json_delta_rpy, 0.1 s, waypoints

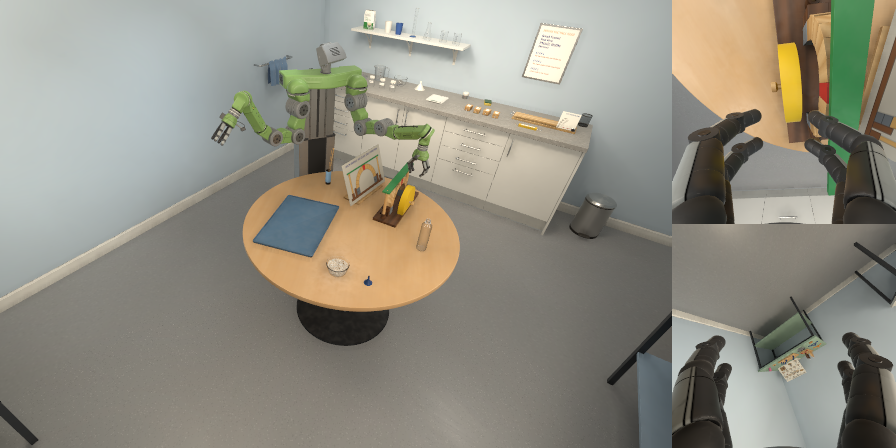R 267 -713 478, 24 -66 -71, 94 -3 34, 126, tips 18 -74 147, 18 74 147, -18 74 147, -18 -74 147. L 608 363 267, 0 -2 -100, -88 -47 1, 51, tips 19 34 146, 18 -33 147, -18 -33 146, -18 33 146. Base. Camera 2125 -958 1332, -70 37 -61, 43 90 6

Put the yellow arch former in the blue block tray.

{"right": {"position": {"x": -0.1, "y": 0.2, "z": 0.1}, "rotation": {"roll": -0.3, "pitch": 0.2, "yaw": 0.6}, "thumb": {"thumb_x": 0.0, "thumb_y": 0.1, "thumb_z": 0.0}, "index": {"index_x": 0.0, "index_y": -0.1, "index_z": 0.0}, "middle": {"middle_x": 0.0, "middle_y": -0.1, "middle_z": 0.0}, "ring": {"ring_x": 0.0, "ring_y": 0.1, "ring_z": 0.0}}, "left": {"position": {"x": 0.1, "y": -0.2, "z": -32.6}, "rotation": {"roll": -14.0, "pitch": 0.4, "yaw": 1.7}, "thumb": {"thumb_x": 0.0, "thumb_y": 0.6, "thumb_z": 0.0}, "index": {"index_x": 0.0, "index_y": 0.1, "index_z": 0.1}, "middle": {"middle_x": 0.0, "middle_y": -0.1, "middle_z": -0.1}, "ring": {"ring_x": 0.0, "ring_y": 0.2, "ring_z": 0.0}}, "base": {"forward": -0.1, "left": -0.7, "turn_left": 0.0}}
